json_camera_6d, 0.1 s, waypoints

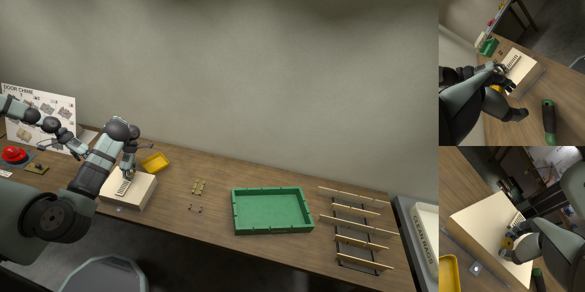R -411 131 1081, -5 69 72, -26 69 -68, 24, tips 13 21 104, 20 57 105, 5 59 106, -8 36 47. L -606 69 1033, -7 70 72, -96 -24 14, 47, tips 13 -9 104, 20 -69 105, 5 -69 105, -8 -34 55. Base. Camera 972, 5 -69 -72
{"right": {"position": [-0.411, 0.131, 1.081], "rotation": [0.965, 0.220, -0.144, -0.258, 0.690, -0.677], "gripper": 0.024, "thumb": [0.013, 0.021, 0.104], "index": [0.020, 0.057, 0.105], "middle": [0.005, 0.059, 0.106], "ring": [-0.008, 0.036, 0.047]}, "left": {"position": [-0.606, 0.069, 1.033], "rotation": [-0.273, 0.676, -0.684, -0.960, -0.243, 0.142], "gripper": 0.047, "thumb": [0.013, -0.009, 0.104], "index": [0.020, -0.069, 0.105], "middle": [0.005, -0.069, 0.105], "ring": [-0.008, -0.034, 0.055]}, "base": [0.000, 0.000, 0.000]}

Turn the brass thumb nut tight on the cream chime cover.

{"right": {"position": [-0.413, 0.131, 1.081], "rotation": [0.857, -0.342, 0.385, 0.512, 0.637, -0.576], "gripper": 0.039, "thumb": [0.013, 0.015, 0.104], "index": [0.019, 0.064, 0.105], "middle": [0.005, 0.066, 0.105], "ring": [-0.008, 0.035, 0.053]}, "left": {"position": [-0.607, 0.068, 1.033], "rotation": [-0.273, 0.675, -0.685, -0.960, -0.238, 0.148], "gripper": 0.047, "thumb": [0.013, -0.009, 0.104], "index": [0.020, -0.069, 0.105], "middle": [0.005, -0.069, 0.105], "ring": [-0.008, -0.034, 0.054]}, "base": [0.000, 0.000, 0.000]}
